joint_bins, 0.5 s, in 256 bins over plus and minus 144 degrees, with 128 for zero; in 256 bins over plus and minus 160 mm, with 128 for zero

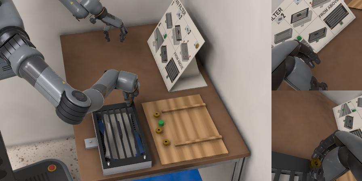R joints 28 76 -57 118 71 -34 -9, 488 -211 65, -2 0 -100, 57 82 -1, 16, tips 15 29 123, 25 62 124, 6 60 124, -14 43 57. L joints 67 68 -88 118 40 -47 67, 572 130 155, -1 2 -100, -95 33 2, 46, tips 17 -16 124, 26 -78 125, 6 -78 125, -15 -78 121. Torso joints 759. Base. Camera -52 -1447 1307, 32 68 -66, 90 -43 -1

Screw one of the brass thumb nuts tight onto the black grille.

111 113 139 132 79 103 188 3 130 128 128 128 128 128 128 128 128 128 128 128 128 128 128 128 128 128 128 122 128 128 128 128 128 128 128 128 128 128 128 128 128 128 128 128
